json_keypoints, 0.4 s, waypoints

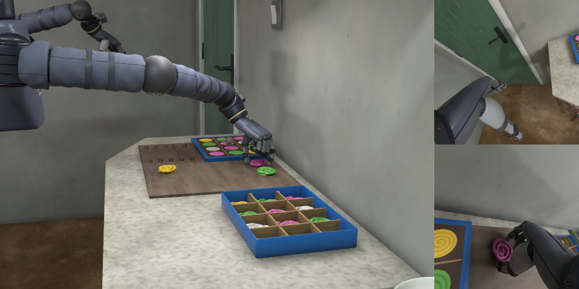R 721 -114 25, 1 0 -100, 76 -65 0, 31, tips 15 14 124, 15 77 125, 6 44 66, -10 40 59, -21 40 54. L 380 480 265, 0 0 -100, -88 -48 0, 96, tips 15 12 123, 21 -106 124, 4 -106 125, -13 -107 122, -28 -104 102. Base. Camera 148 -1454 436, 31 92 -24, 95 -32 0
{"right": {"points": [720.4, -113.7, 144.5, 701.4, -97.1, 24.4, 740.7, -130.4, 24.6], "thumb": [14.7, 13.9, 124.5], "index": [14.6, 77.0, 125.2], "middle": [6.4, 43.8, 66.3], "ring": [-9.7, 40.2, 59.5], "little": [-21.2, 39.7, 53.9]}, "left": {"points": [380.6, 480.1, 385.1, 329.5, 451.8, 265.3, 431.3, 507.4, 265.0], "thumb": [15.1, 12.0, 123.1], "index": [21.1, -105.7, 124.2], "middle": [4.0, -106.2, 125.3], "ring": [-12.5, -106.9, 121.5], "little": [-28.1, -104.4, 102.2]}, "base": [0.0, 0.0, 0.000]}

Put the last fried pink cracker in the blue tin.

{"right": {"points": [709.8, -143.0, 190.7, 696.5, -131.1, 70.6, 724.6, -155.0, 70.8], "thumb": [15.1, 26.5, 123.2], "index": [15.9, 65.7, 124.3], "middle": [6.4, 44.3, 63.6], "ring": [-9.7, 41.9, 55.8], "little": [-21.3, 41.0, 51.6]}, "left": {"points": [379.5, 479.5, 385.3, 329.0, 452.1, 265.0, 431.3, 506.9, 265.5]}, "base": [0.0, 0.0, 0.001]}
